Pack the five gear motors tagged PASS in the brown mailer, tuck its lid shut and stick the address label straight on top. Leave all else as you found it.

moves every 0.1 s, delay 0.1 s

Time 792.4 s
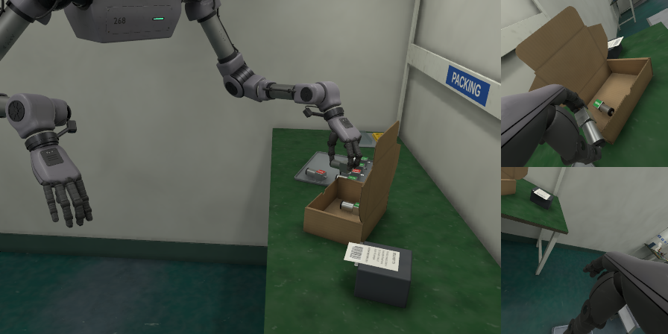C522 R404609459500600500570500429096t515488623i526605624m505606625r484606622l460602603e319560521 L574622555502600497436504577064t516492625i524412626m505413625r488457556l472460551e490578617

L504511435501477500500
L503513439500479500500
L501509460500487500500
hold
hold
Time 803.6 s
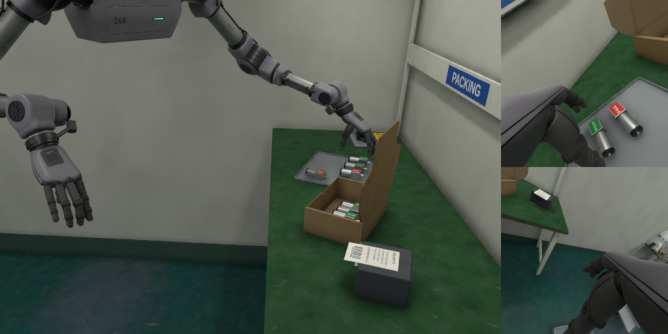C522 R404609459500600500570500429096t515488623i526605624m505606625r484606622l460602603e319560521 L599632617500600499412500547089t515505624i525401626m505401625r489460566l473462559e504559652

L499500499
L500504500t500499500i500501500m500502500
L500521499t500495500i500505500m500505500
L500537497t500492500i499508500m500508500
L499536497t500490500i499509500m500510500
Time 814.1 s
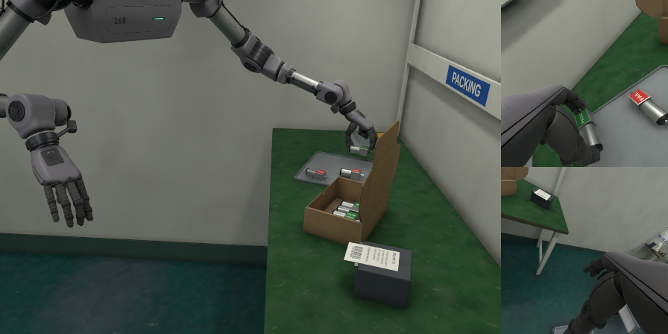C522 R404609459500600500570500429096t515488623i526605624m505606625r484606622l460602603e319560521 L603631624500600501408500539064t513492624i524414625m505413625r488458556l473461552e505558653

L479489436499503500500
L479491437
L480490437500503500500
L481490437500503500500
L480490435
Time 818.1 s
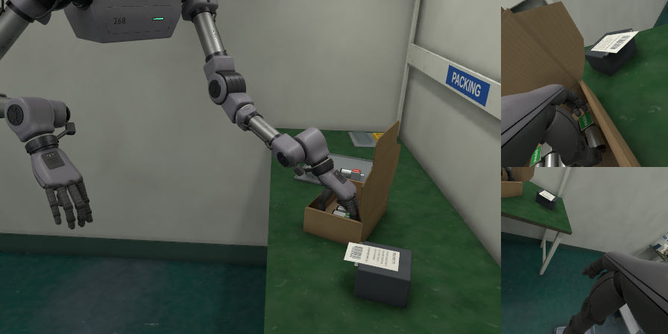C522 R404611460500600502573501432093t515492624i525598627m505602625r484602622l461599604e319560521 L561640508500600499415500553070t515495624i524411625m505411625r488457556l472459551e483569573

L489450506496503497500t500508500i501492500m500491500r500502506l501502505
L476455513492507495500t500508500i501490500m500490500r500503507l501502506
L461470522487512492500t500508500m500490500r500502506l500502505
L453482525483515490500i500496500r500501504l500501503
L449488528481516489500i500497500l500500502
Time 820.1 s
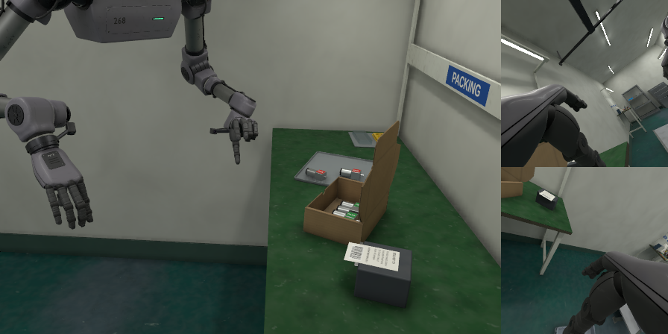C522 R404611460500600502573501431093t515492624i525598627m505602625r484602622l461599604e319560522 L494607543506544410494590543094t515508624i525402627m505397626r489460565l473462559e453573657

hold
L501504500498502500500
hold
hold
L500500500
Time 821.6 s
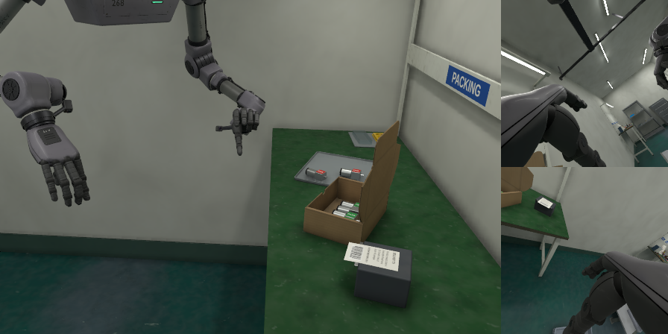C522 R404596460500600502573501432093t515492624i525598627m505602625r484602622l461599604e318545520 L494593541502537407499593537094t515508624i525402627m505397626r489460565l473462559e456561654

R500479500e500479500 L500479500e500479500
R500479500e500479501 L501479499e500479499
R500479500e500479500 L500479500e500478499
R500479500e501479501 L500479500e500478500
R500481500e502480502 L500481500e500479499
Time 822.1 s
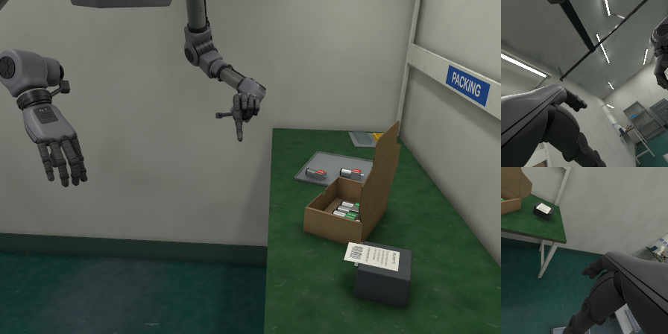C522 R404585460500600502573501432093t515492624i525598627m505602625r484602622l461599604e318534520 L494583541502537407499593537094t515508624i525402627m505397626r489460565l473462559e456550653

R500486500e504485506 L500486500e500481496
R500493500 L500493500
hold
hold
hold
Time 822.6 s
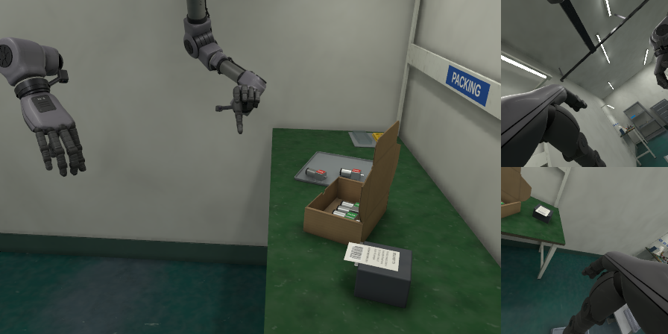C522 R404581460500600502573501431093t515492624i525598627m505602625r484602622l461599604e319531521 L494579541503537407499593537094t515508624i525402627m505397626r489460565l473462559e456546652

hold
hold
B504501503
B513502509
B524504516
B535505522
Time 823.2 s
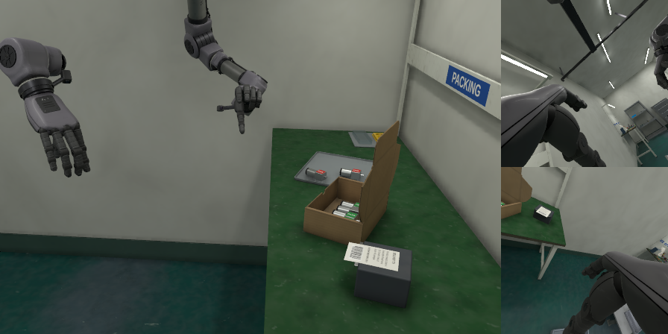C522 R411581457500600502574501433093t515492624i525598627m505602625r484602622l461599604e324530517 L499579540505537407498593537094t515508624i525402627m505397626r489460565l473462559e458546651

B544507528
B552509534
B559511539
B564512542
B568512544
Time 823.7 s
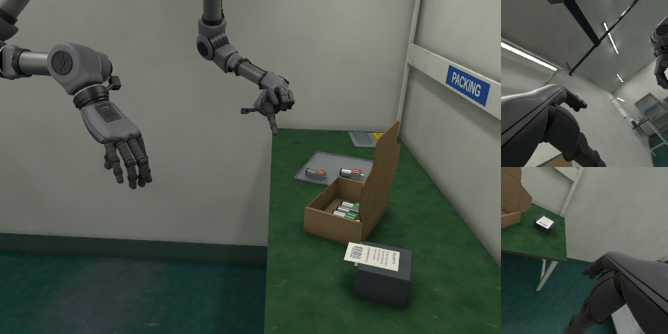C522 R449581443500600502582501443093t515492624i525598627m505602625r484602622l461599604e356531491 L527579536516537409493593537094t515508624i525402627m505397626r489460565l473462559e472546641

B570513546
B571513547
B569513546
B565512543
B560511540
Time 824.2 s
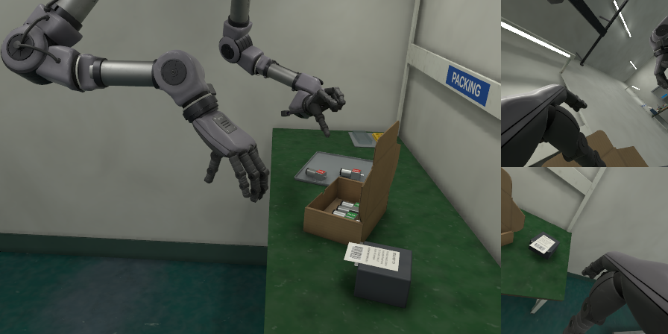C522 R502581431499600502590501457093t515492624i525598627m505602625r484602622l461599604e402531464 L563579536531537412488593535094t515508624i525402627m505397626r489460565l473462559e492546631

B556510537
B548508531
B539507525
B530505520
B520503514
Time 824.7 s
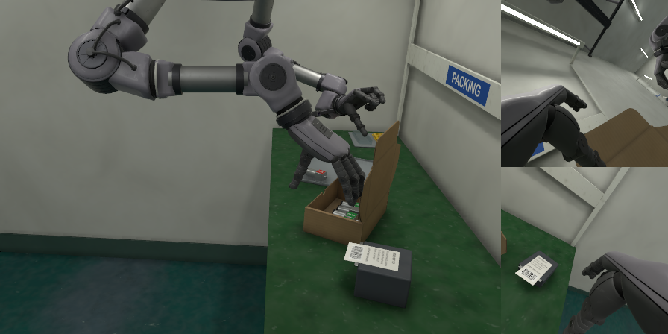C522 R538581429499600502594501467093t515492624i525598627m505602625r484602622l461599604e435531451 L588579540540537416484593533094t515508624i525402627m505397626r489460565l473462559e507546626

B509501506
hold
hold
hold
hold
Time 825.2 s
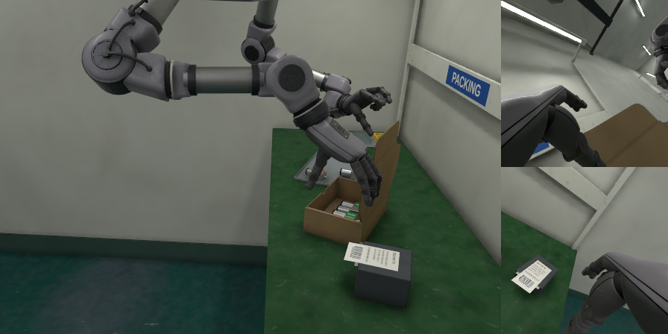C522 R541581429499600502595501468093t515492624i525598627m505602625r484602622l461599604e438530449 L589579540541537417483593533094t515508624i525402627m505397626r489460565l473462559e508546626

hold
R496523518507487500500 L520513492
R493544536513475499500 L537525486
R495549544515471494500 L534530487
R498542546515474489500 L515529495501500500500
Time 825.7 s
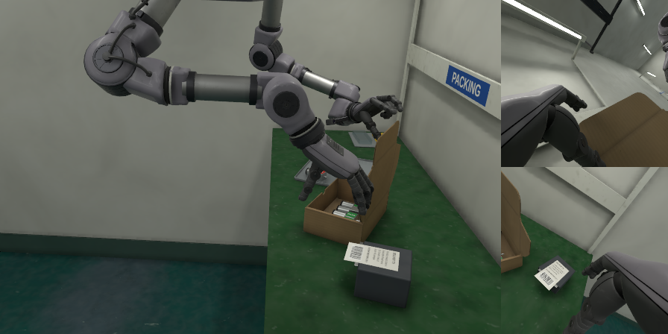C522 R540594441500599515600501494093t515492624i525598627m505602625r484602622l461599604e438533454 L600587536541536416484593533094t515508624i525402627m505397626r489460566l473462559e518551617

R499535545514478483500 L497522503
R503528542512483479500 L489512507
R506521536509489477500 L483509510
R510517532507495475500 L481509511i499505502
R513512525504502475500 L482511510i499508502
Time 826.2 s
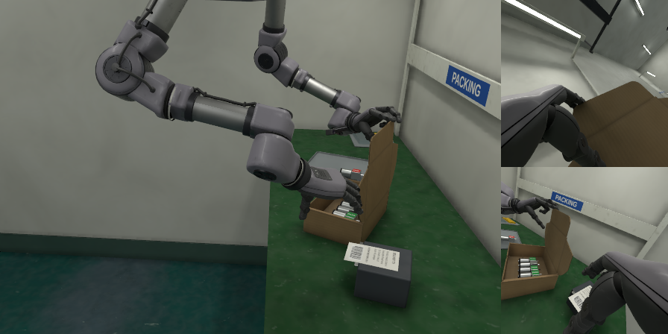C522 R544608461528590534592465519093t515492624i525598627m505602625r484602622l461599604e440538462 L596592539541536416484593533096t515508624i526391623m505397626r489460566l473462559e517550617

R515510520501507476500 L483513509i499511503
R515509514498511479500 L485514508i499514504
R516510510495515482500 L486514508i498518506
R514512507493519487500 L491512505i498522507
R513515505492521492500 L495509502i497527508
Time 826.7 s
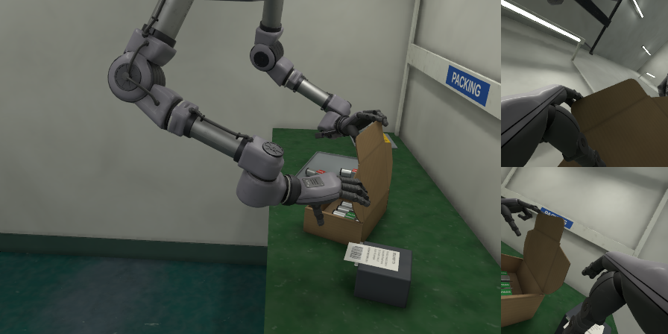C522 R554613468563576518576436504093t515492624i525598627m505602625r484602622l461599604e444543472 L589596543541535416484594532096t515508624i527383619m505397625r489460565l473462559e515550619

R511518505492521498500 L499507500i497531509
R509520505492519502500 Li497534509
R504514504494513503500 L499507500503500501500i496536509
R501505501 Li496538509
R499500499 Li496540509
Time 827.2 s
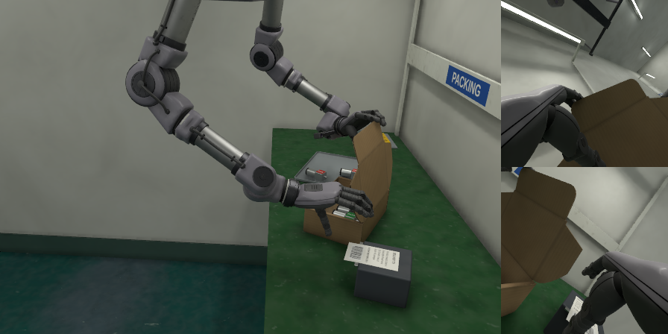C522 R558620469564577492576436490093t515492624i525598627m505602625r484602622l461599604e448546483 L589596543541535416485594531096t515508624i527387621m505397626r489460566l473462559e515550619

Li496541508
hold
Li498521501
Li499506500
L500501501i500498500
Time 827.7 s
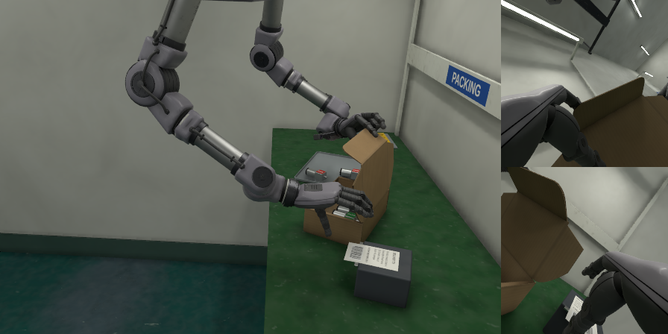C522 R557620469564577492576436491093t515492624i525598627m505602625r484602622l461599604e448546482 L589598543541537416484593533084t515508624i523422629m505397626r489460566l473462559e515550618

Li501493500
Li501490499
Li501488498
Li501489498
Li501490498
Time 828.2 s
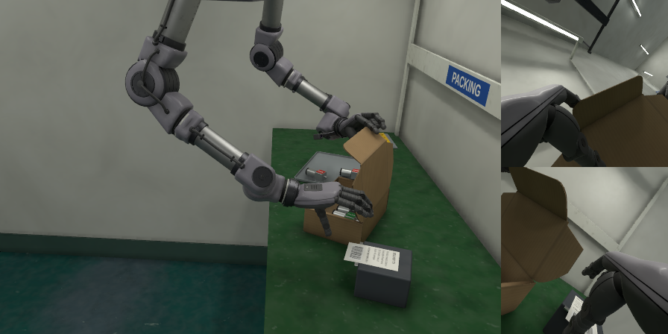C522 R557620469564577492576436491093t515492624i525598627m505602625r484602622l461599604e448546482 L589598543541538417484593534092t515509624i525405627m505397626r489460565l473462559e515550619

Li501493498
Li501495499
Li500497499
hold
L501498501
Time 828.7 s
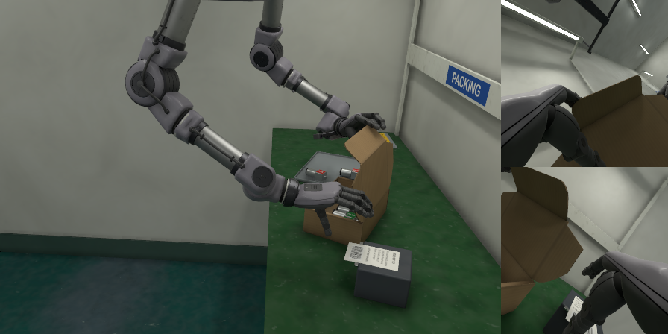C522 R557620469564577492576436491093t515492624i525598627m505602625r484602622l461599604e448546482 L589598543541538417484593534096t515508624i526396625m505397626r489460566l473462559e515550619

L508487508501500500500
L515478517502500501500
L520485530504499503500i500501501
L521500540507498505500
L522508545509497505500
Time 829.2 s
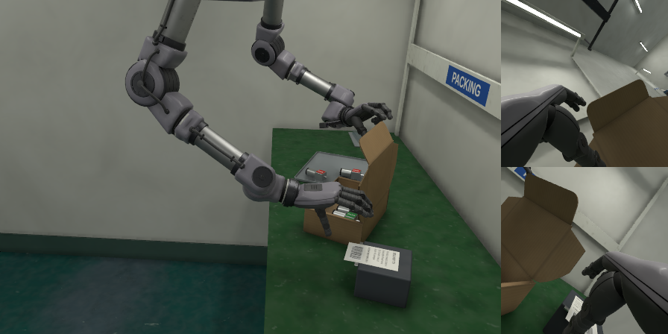C522 R557620469564577492576436491093t515492624i525598627m505602625r484602622l461599604e448546482 L596593554540544420480590539096t515508624i526397625m505397626r489460566l473462559e518545630

L523511545510497505500i500501500
L524517536511496507500
L528525528513495508500
L529533513515495509500
L529538499516495509500
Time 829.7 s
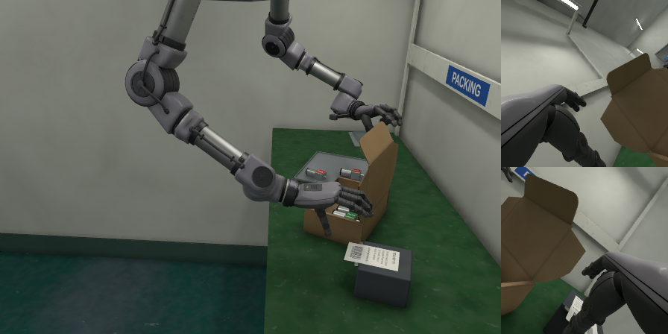C522 R557620469564577492576436491093t515492624i525598627m505602625r484602622l461599604e448546482 L610605571538565434467576556096t515508624i526398625m505397626r489460566l473462559e527542637

L521541486513496508500
L512538480509497505500
L504524485505498503500
L501509494
hold
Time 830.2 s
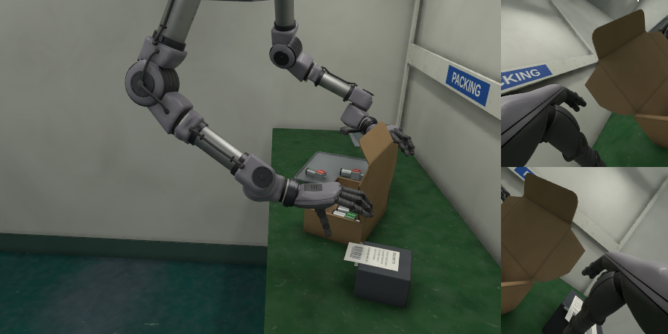C522 R557620469564577492576436491093t515492624i525598627m505602625r484602622l461599604e448546482 L616620565535576446458565564096t515508624i526398625m505397626r489460566l473462559e531548624

hold
R499499507 L494500495
R497499515 L488500492
R495500517 L486501494
R495500513 L488500498
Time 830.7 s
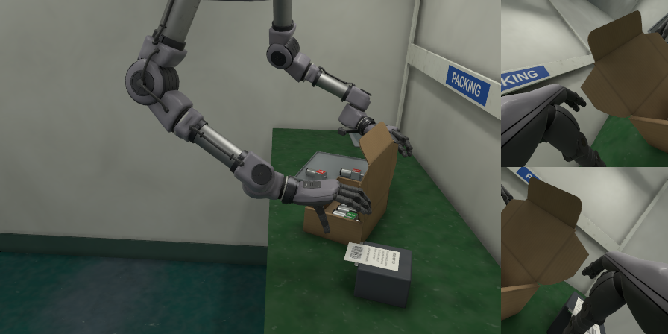C522 R556620473564577492576436491093t515492624i525598627m505602625r484602622l461599604e447546486 L612620563535577446458564564096t515508624i526398625m505397626r489460566l473462559e528548624

R496499509 L490499499
R493499509 L489499502
R490499510 L487499504
R490499511i501506498 L485499504
R489499513i501508497 L482499503
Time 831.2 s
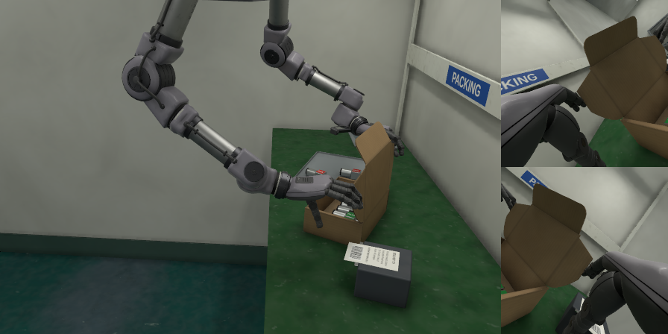C522 R552620478564577492576436490092t515492624i525595627m505602625r484602622l461599604e444544490 L606620564535577446458564564095t515508624i525400626m505397626r489460566l473462559e523547627

R489499516i501510496 L480499502
R490498520i501511496 L478498499i500496499
R492498523i501512495 L477498496
R496497524i501511495 L478498492i500496499
R501497523i501510495 L481497487i500496499
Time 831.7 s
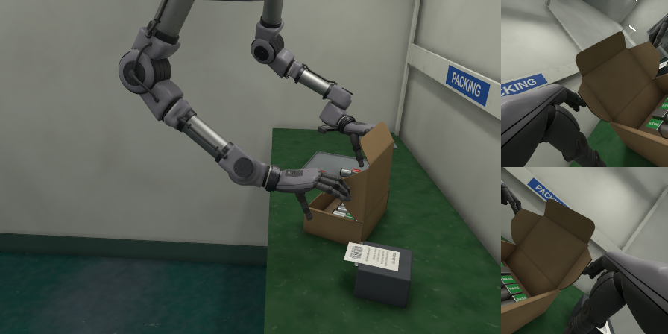C522 R548619488564577492576436490095t515492624i526602626m505602625r484602622l461599604e441542498 L596619564535577446458564564096t515508624i526399626m505397626r489460566l473462559e514545629

R508496522i501510495 L485496483
R511496519500500500500i501510495 L489495481
R508497512i501509495 L495497487
Ri501509495 L498498494
Ri501508495
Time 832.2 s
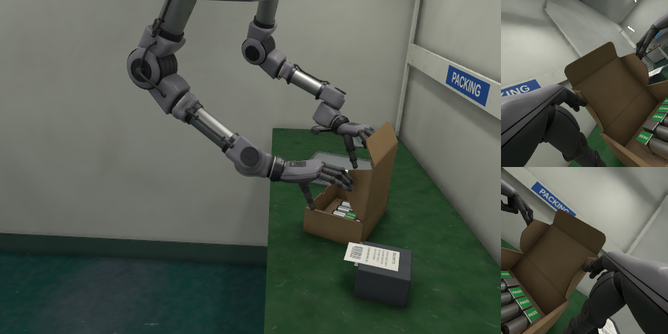C522 R552617496564577492576436490096t515492624i526607624m505602625r484602622l461599604e443541506 L591617558535576446458564564096t515508624i526398625m505397626r489460566l473462559e508546626

Ri501507495
R500500499501499500500t500502500i500503499m500498500r500498500l503488505
R498498495503496503500t500506500i499493502m500495500r500495500 Li500499500
R495496490506494505500t500508500i499487503m500492500r501492500
R493494485508493507500t500510500i498485503m500490500r501490500 L500500499
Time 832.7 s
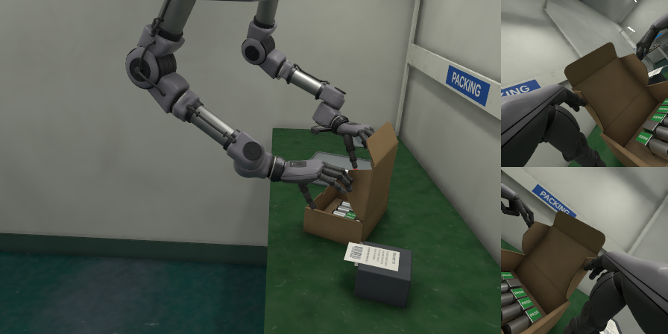C522 R551617494562579499578439491087t515498624i526603625m505597625r485597622l463588609e442540506 L591617558535576446458564564096t515508624i526398626m505397626r489460566l473462559e508546626

R493494484508493507500t500505500i499488501m500490500r501490500 L500501499501501500500
R493493481509492508500t500505500i499494500m500495500r500495500
R490492477512490511500t500504500i500496500m500497500r500497500 L500500498i500498499
R489490472515487514500i500495500
R494490471517485516500t500505500i500497500m500498500 L500500497500500501500
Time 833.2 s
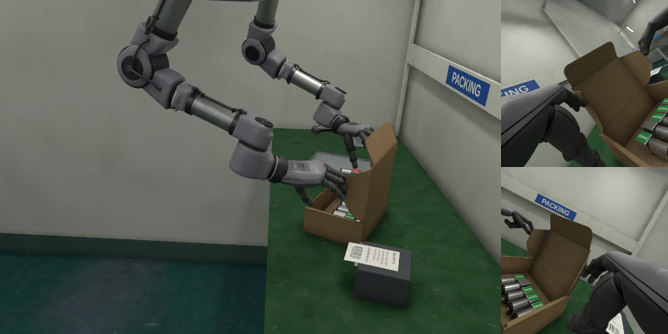C522 R545613485546585525588453495067t515506624i524590625m505588625r486588622l464587609e438540497 L591617557535577446458564565095t515508624i525400626m505397626r489460566l473462559e508546625

R502491473518485516500t500515499i499492500m500495499 Li500496498
R514492478519485516500t500499500i500499500m500499500 Li501495498
R521493482519484516500t500495500m500501500 Li501495497
R525493483519484516500i500502500 Li501493496
R526493483519484516500 Li501491496
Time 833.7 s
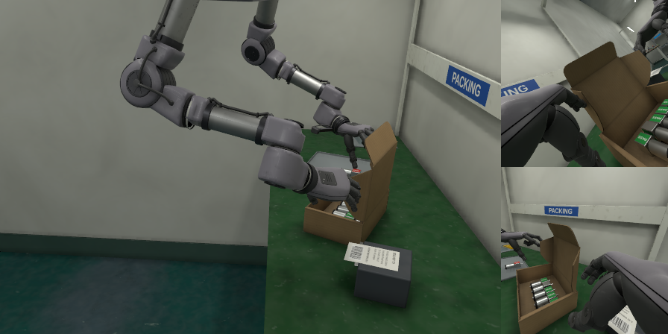C522 R550609475510578562597479510064t515508624i524587625m505586625r486587622l464587609e453547469 L591617557534577446458564564095t515508624i525399626m505397626r489460566l473462559e508546625

R527494485519484516500 Li501492496
R530494489518484515500
R534495503514488512500
R535496518510491508500 Li500498500
R532498529505495505500 Li500500501
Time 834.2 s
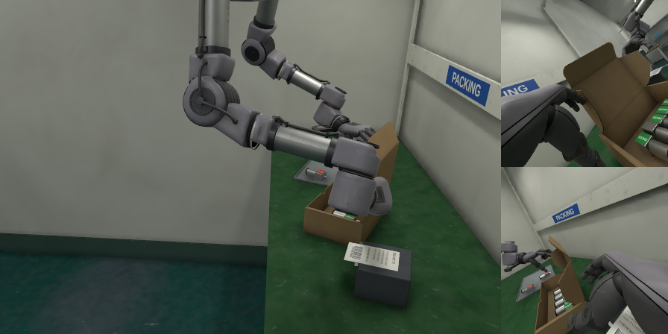C522 R565605474478555580595495529064t515507624i524587625m505586625r486587622l464587609e487551462 L591617557534577446458564564096t515508624i526393623m505397626r489460566l473462559e508546625

R524499533
R514500534 Li500501501
R506501532 Li500501501
R502501530499500498500 Li500502501
R501501529
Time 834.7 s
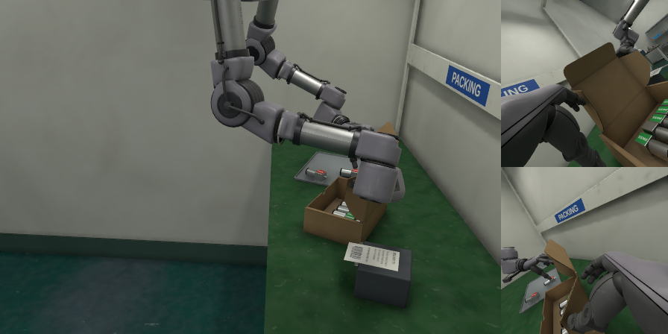C522 R573605490476554580595496531065t515506624i524587625m505586625r486587622l464587609e493553475 L591617557534577446458564564096t515508624i526396625m505397626r489460566l473462559e508546625

R501501527499500498500 Li500502500
R499501525498500496500 L499500500500501501500
R491502521495500490500t500503500 L494502503501502506500
R483504516492500485500 L489504507503503511500
R479506513490500482500t501505500 L487506509503504515500i500497500
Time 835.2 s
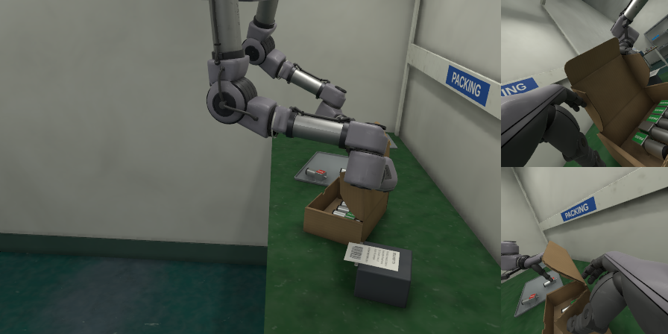C522 R571606501484563576594486532068t514504624i524587625m505586625r486587622l464587609e487555487 L588618558526580447455559567095t515508624i525400625m505397626r489460566l473462559e507545626

R480508513489500482500 L488507509503504515500i500497500
R481510512489500482500t501505500 L489507508503503515500i500496499
R480512512489500482500t501505500i500498500 L488509508504504516500
R481514512489499482500t501505501 L489510508504504517500
R483515511490499483500t501505501 L490511507504504517500
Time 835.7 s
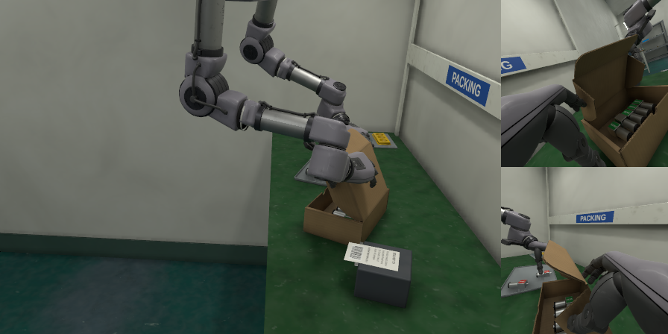C522 R562611506507579561586464536067t515506624i524588625m505586625r486587622l464587609e472553497 L581623563500587451446541573095t515508624i525399626m505397626r489460566l473462559e507545626

R485518509493500488500i500497500 L492512506503504517500
R488521508496500493500t500505500 L493513505503505517500i500496498
R491522506t500505500 L494515505503505517500
R493521504i500497501 L495514504503504515500
R496514502i500497501 L497509502502502509500i500495498
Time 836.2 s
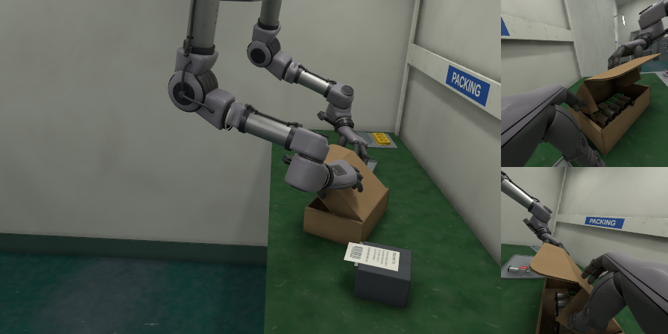C522 R557621510516581556581457539064t515508625i524588625m505586625r486587622l464587609e468552498 L577629566471586457442520579095t515508624i525399626m505397626r489460566l473462559e514548623

Ri500496501 Li501495497
Rt500503500 L499500500501501501500i501495497
Li501494497
Ri500495500 Li501493496
R499501500t501500500i500498500m500503500r500503500l500502500 L501500503i501491496
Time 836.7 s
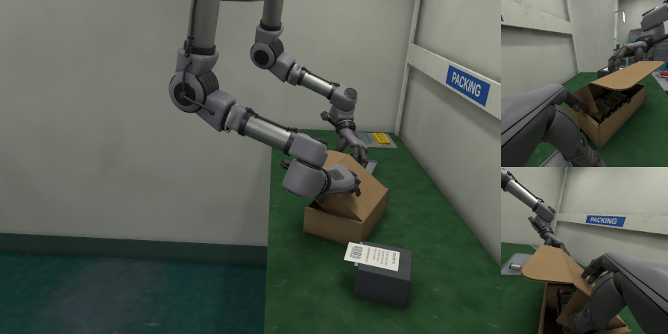C522 R557622510516581556581457539064t515508625i524588626m505586625r486587622l464587609e468552498 L577630567468585459442517580096t515508624i526398626m505397626r489460566l473462559e515548622

R498501499t501495500i500503500m500507500r499506500l499503499 L506501516499500500500i501490495
R496502498t501490500i501507500m500509500r499509500l499506498 L507499528498499502500i501490495
R496503498t501486500i501510500m500510500r499510500l498508497 L490492530496496508500i500495497
R496502498t501486498i501510500m500509500r499509500l498507497 L470484524494492513500i500503501
R496502498t500493499i501508499l498507497 L457481518493490516500i499505502
